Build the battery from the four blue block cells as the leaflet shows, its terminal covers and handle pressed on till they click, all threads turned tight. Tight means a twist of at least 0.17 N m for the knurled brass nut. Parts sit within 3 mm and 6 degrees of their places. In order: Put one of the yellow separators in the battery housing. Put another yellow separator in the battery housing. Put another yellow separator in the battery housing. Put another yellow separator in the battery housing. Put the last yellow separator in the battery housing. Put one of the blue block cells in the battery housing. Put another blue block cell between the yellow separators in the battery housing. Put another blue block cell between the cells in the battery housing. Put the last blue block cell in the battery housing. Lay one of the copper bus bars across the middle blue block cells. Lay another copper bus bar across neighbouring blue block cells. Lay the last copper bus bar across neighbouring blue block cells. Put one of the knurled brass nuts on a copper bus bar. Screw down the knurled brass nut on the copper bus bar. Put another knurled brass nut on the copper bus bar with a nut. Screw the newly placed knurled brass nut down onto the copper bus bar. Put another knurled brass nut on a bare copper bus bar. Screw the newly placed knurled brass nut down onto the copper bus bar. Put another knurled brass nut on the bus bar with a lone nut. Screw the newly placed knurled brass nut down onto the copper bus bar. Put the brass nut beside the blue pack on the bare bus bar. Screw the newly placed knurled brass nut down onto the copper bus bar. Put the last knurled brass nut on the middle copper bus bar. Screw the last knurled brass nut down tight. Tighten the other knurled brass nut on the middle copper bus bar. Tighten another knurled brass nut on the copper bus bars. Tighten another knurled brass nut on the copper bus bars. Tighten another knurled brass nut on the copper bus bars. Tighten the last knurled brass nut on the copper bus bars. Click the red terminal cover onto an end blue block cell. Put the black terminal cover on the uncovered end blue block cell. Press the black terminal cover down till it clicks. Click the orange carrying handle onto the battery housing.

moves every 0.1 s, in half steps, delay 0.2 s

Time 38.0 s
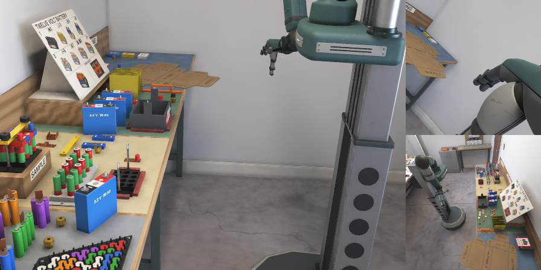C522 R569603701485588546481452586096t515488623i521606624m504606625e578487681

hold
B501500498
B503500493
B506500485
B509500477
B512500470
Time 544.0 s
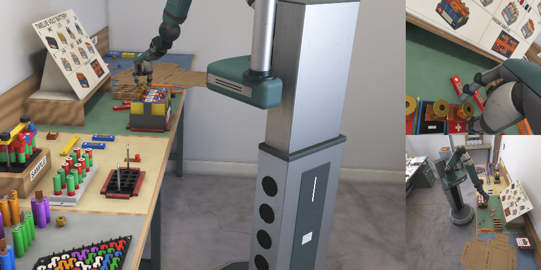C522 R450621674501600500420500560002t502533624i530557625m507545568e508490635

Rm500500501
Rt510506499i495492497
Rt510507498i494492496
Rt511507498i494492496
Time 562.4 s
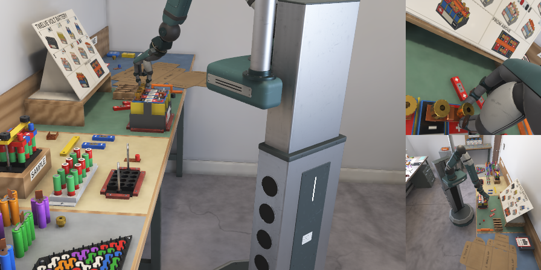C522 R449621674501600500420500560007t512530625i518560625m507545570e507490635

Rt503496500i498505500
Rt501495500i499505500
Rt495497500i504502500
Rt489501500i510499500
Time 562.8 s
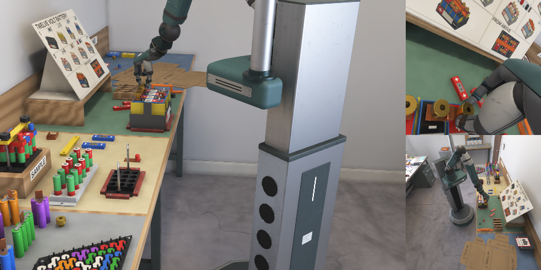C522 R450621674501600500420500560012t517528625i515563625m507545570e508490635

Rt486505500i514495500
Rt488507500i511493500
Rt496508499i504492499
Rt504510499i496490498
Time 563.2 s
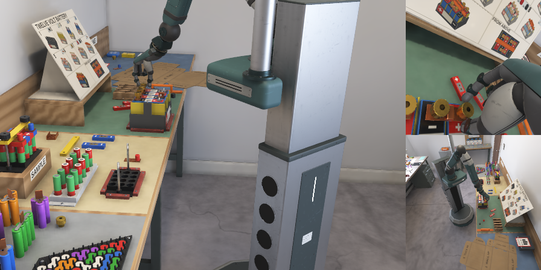C522 R450621674501600500420500560010t504528625i528562626m507545570e508490635

Rt509512499i493488497
Rt510507500i494491498
Ri495492497
Rt509506498
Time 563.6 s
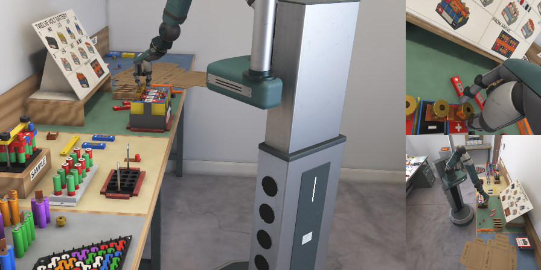C522 R449621674501600500420500560000t504536625i528555626m507545570e508490635

Rt510506498i495492496
Rt511507498i494492496
Rt512507498i494492496
Rt512509497i494491496
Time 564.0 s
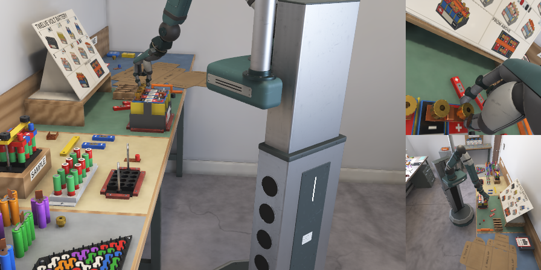C522 R449621674501600500420500560001t505534624i526556626m507545570e508490635

Rt512510497
Rt511511497
Rt507510497
Rt506505498i499495498
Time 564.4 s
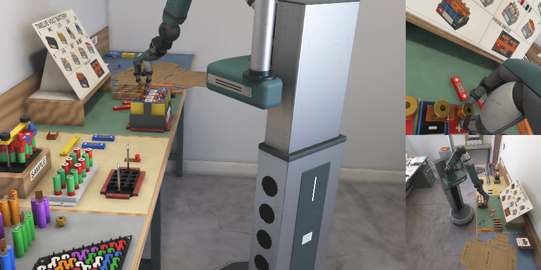C522 R449621674501600500420500560006t510531624i518560626m507545570e507490635

Rt506497500i498503500
Rt506495500i498505500
Rt503496500
Ri500502500
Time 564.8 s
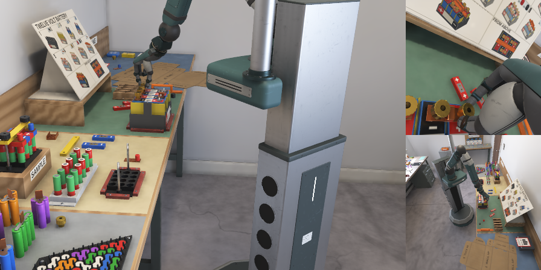C522 R449621674501600500420500560010t515528624i516562626m507545570e507490635

Rt499499500i501501500
hold
Ri500501500
Rt499501500i499502500m500499504
hold
R500498500t499498500i499505500
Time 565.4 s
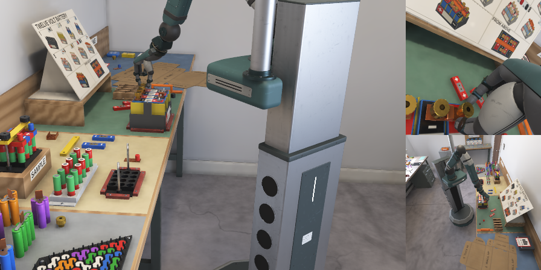C522 R450621674501600500420500560015t516525624i516565626m507545570e508490635

R499484499t500497500i500505500m499500502
R496466496t500497500
R475462474500492500500
R451472449500484500500
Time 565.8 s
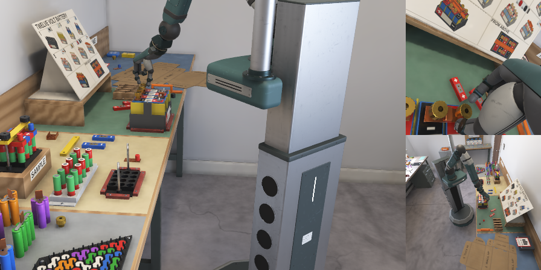C522 R449619674501600500420500560018t515524624i515570626m506544574e508490635

R432486426500478500500
R423494409500476500500
R424498399499474501500
R428500392499474501500
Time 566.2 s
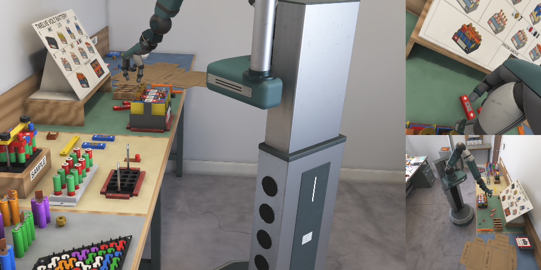C522 R439614663501600500413500550020t515523624i515571626m506544575e508487628

R434500389500474500500
R438500385500474500500
R443498382499474501500
R450500380499476501500
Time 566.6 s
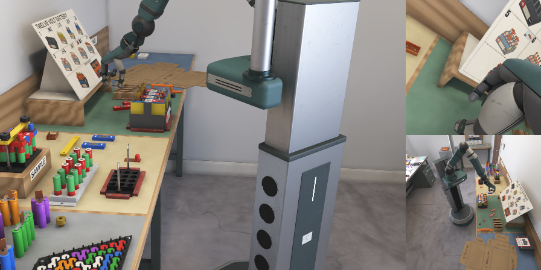C522 R425614641501600501405500532020t515523624i515571626m506544575e501489620

R456500377499476501500
R462500377500474500500
R467500374500474500500
R473502374499476501500
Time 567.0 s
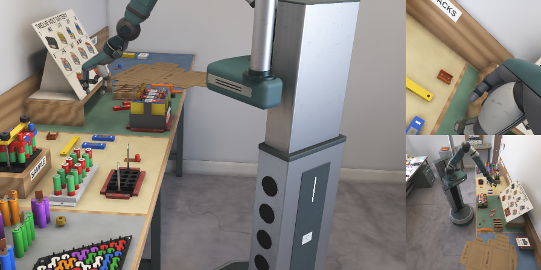C522 R415614617500600500401500514020t515523624i515571626m506544575e497490610

R480512372499476501500
R484522373499476501500
R491538377500478500500
R496550384500480500500
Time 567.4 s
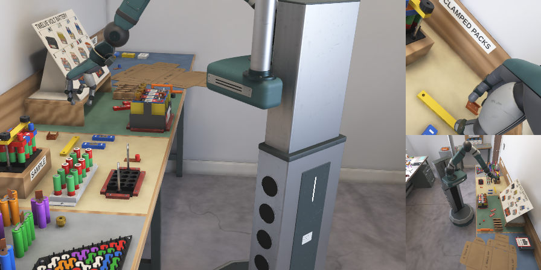C522 R410615591500600500400500496020t515523624i515571626m506544575e493493599

R501556397499482501500
R505554409499484501500
R506542429500488500500
R507532449500490500500
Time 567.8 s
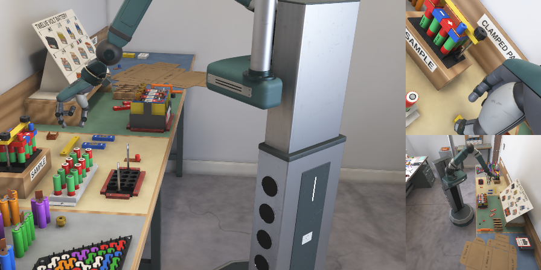C522 R409626569500600500402500482020t515523624i515571626m506544575e488500588

R503518470
hold
hold
hold
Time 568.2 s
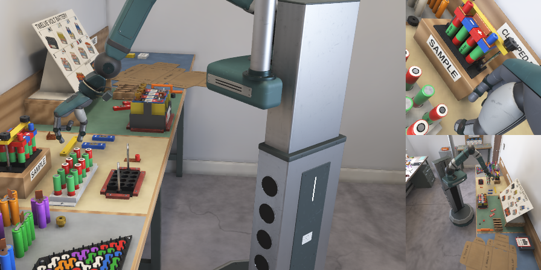C522 R409632560500600500403500476020t515523624i515571626m506544575e485506583

B500500499
B500500492
B500500479
B500500465
R500500503 B500500454
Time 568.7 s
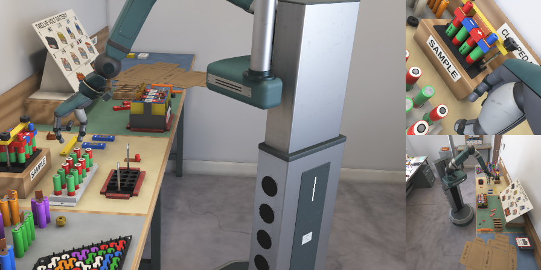C522 R409631561500600500403500476020t515523624i515571626m506544575e485506583

B500500444
B500500436
R501500501 B500500429
R500500503 B500500424
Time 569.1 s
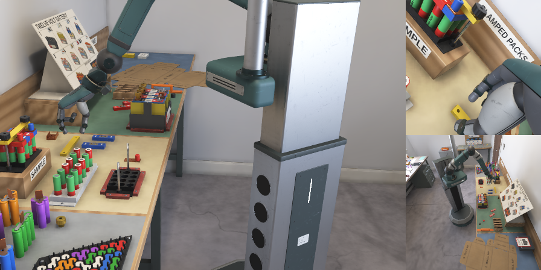C522 R407631580500600500401500489020t515523624i515571626m506544575e485506593

B500500420
B500500420
B500500421
B500500425
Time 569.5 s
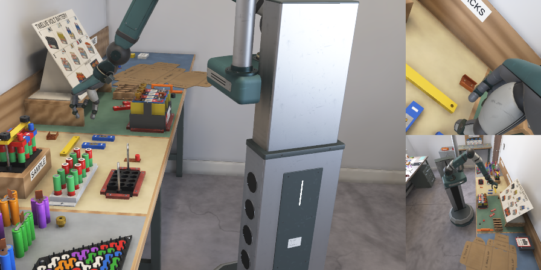C522 R409632615500600500401500511020t515523624i515571626m506544575e488506610

B500500431
B500500439
B500500448
R501498499 B500500458
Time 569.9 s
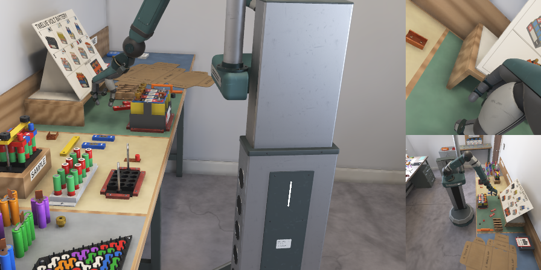C522 R419632648500600500405500532020t515523624i515571626m506544575e494506626

B500500470
R499500499 B500500483
R497500497
B503500500
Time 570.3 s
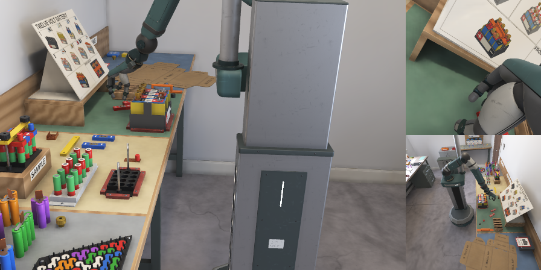C522 R427631665500600500410500544020t515523624i515571626m506544575e500506635

B508500501
B513500501
B517500500
B522500500
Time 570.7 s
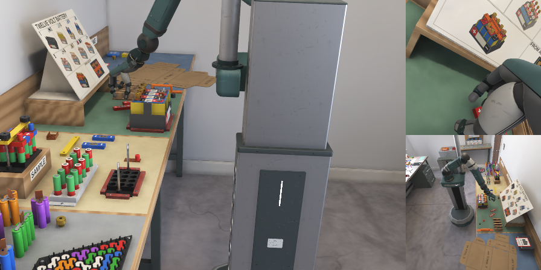C522 R428631668500600500411500545020t515523624i515571626m506544575e500506637

B527500500
B531500500
B535500500
B539500500
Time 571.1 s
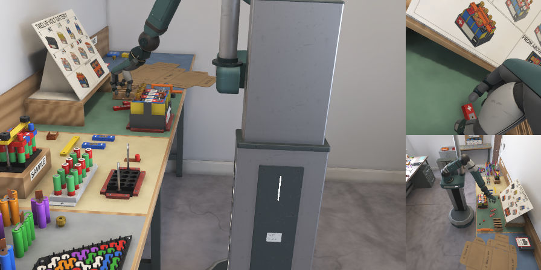C522 R429631677500600500411500545020t515523624i515571626m506544575e501506645

B543500500
B547500500
B551500500
B555500500
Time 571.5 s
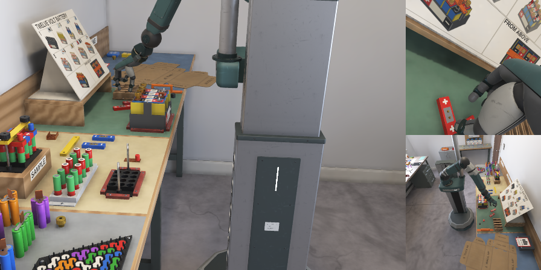C522 R429631693500600500411500545020t515523624i515571626m506544575e501506662

B558500500
B560500500
B563500500
B566500500
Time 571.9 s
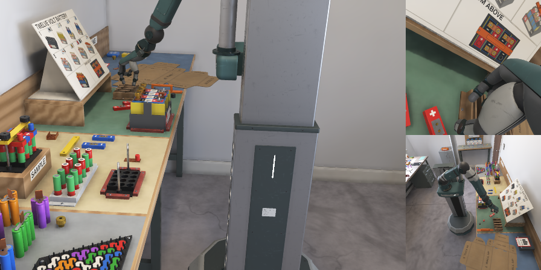C522 R430631716500600500411500545020t515523624i515571626m506544575e502506684

B569500500
B571500500
B573500500
B574500500
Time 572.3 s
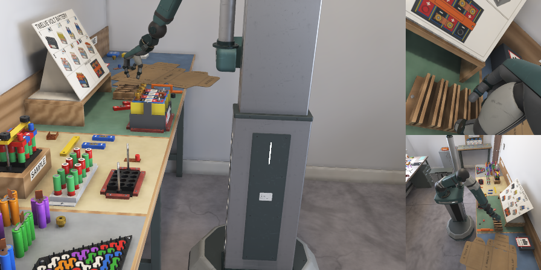C522 R431631744500600500411500545020t515523624i515571626m506544575e503506712

B575500500
B576500500
B578500500
B579500500
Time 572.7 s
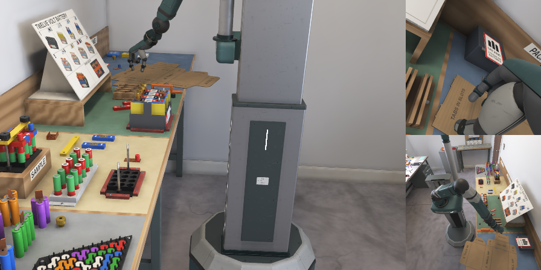C522 R432631775500600500411500545020t515523624i515571626m506544575e504506743

B578500500
B578500500
B578500500
B578500500
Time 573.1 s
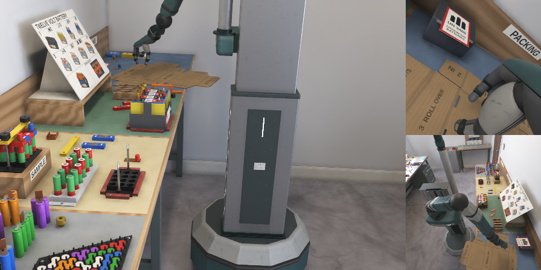C522 R434631808500600500411500545020t515523624i515571626m506544575e506506776

R501500501 B577500500
B575500500
B574500500
B572500500
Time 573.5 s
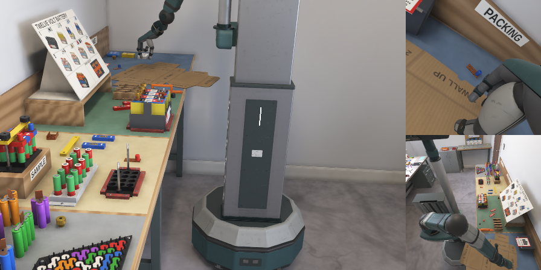C522 R435631840500600500411500545020t515523624i515571626m506544575e507506808

B570500500
B568500500
B565500499
B562500500
